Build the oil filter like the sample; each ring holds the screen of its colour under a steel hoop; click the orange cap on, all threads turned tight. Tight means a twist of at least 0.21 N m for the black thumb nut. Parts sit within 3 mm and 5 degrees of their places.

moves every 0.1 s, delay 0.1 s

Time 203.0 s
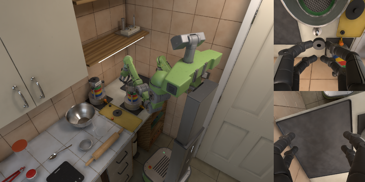C539 R556756605500600500424500435106t519439646i518561646m482561647r482439647e592718541 L468735579480597515440500420022t518518647i518480647m482488644r482510644e509705505

L502499500t500491497i500513496m500505499r500496499
Lm500503499r500497499
Lt500492497i500512496m500501500r500499500
Lt500493497i500511496m500499500r500501500
L501499498t500494498i500509497m500497501r500502501
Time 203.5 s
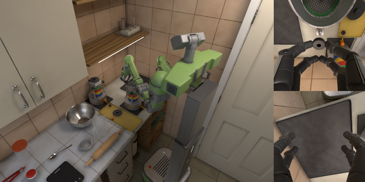C539 R556756604500600500424500435106t519439646i518561646m482561647r482439647e592718541 L468735579480597515440500420021t518517647i518480647m482491643r482507643e510705505

Lr500503501
L501502497i500510497m500499500r500501500
Re499501501 L502508495t500493498e502499495
L502511495t500492497i500511496m500502499r500498499
L501511496i500512496r500498499
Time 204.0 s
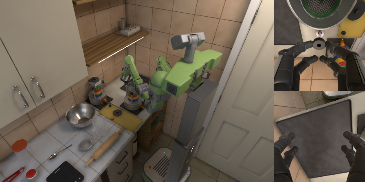C539 R556756604500600500424500435106t519439646i518561646m482561647r482439647e592718541 L469737578480597514440500420022t518518647i518480646m482490643r482508643e510705503

L500510498
L500507499t500491497m500501500
L500506499m500501500r500499500
L500504498
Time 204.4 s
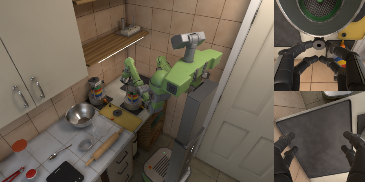C539 R556756604500600500424500435106t519439646i518561646m482561647r482439647e592718541 L469741578480597515440500420021t518517647i518480646m482491643r482507643e511708503

L501502498
Lt500492497i500511496r500500501
Lt500493498i500511497m500499501r500501501
Li500510497
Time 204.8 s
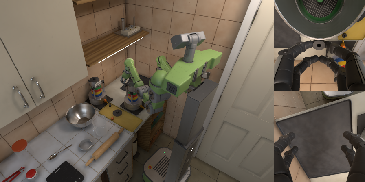C539 R556756604500600500424500435106t519439646i518561646m482561647r482439647e592718541 L469742578480597515440500420021t518517647i518480646m482491643r482507643e511708503

Lt500494498i500509497m500498501r500502500
Li500508497m500497500r500503500
Lt500496498i500507498m500496501r500504501
L500499498i500506499
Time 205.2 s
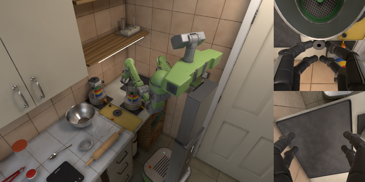C539 R556756604500600500424500435106t519439646i518561646m482561647r482439647e592718541 L469742578480597515440500420022t518518647i518480646m482489644r482509644e511708503

Lt500493498i500510497m500501500r500499500
Lt500489497i500515495m500507497r500493497
L500500498t500487495i500519492m500511495r500489495
Lt500488496i500518494m500508497r500492497
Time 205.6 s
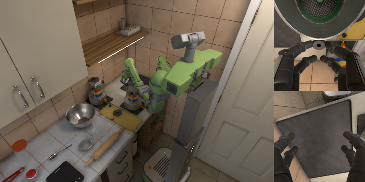C539 R556756604500600500424500435106t519439646i518561646m482561647r482439647e592718541 L469742578480597515440500420021t518517647i518480647m482491643r482507643e511708503

Lt500491497i500514496m500501500r500499500
L500501498t500493498i500511497m500498502r500502502
L500503498t500495499i500508498m500498501r500502501
L500503499t500498499i500503499m500500499r500500499
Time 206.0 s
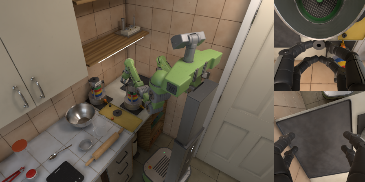C539 R556756604500600500424500435106t519439646i518561646m482561647r482439647e592718541 L469742578480597515440500420021t518517647i518480647m482491644r482506643e511709502

L500502499499500499500t500500499i500500499m500501499r500499499
L500502499496500494500t500501499i500499499m500500499r500500499
L499503499492500489500t500502500i500498500m500498500r500502500
L499503500491500487500t500502500i500498500m500497500r500503500
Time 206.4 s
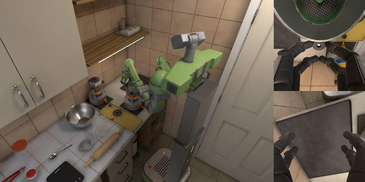C539 R556756604500600500424500435106t519439646i518561646m482561647r482439647e592718541 L469744578483598512441500420024t518519647i518478646m482491643r482506643e510707504

L499503502491500488500t500504500i500495500m500493501r500508501
L501501506494500492500i500497500m500491502r500511503
L503499511i500499500m500491503r500511503
L502498513i500502500m500493503r500509503
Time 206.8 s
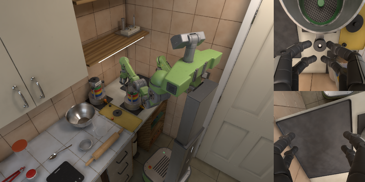C539 R556756605500600500424501435106t519439646i518561646m482561647r482439647e592719541 L469745579500600500441499420032t518523647i518475646m482485644r482513644e503698512

L498498510
L489499494t500493499m500497501
L483499479t500491498r500502500
L491499478t500495499
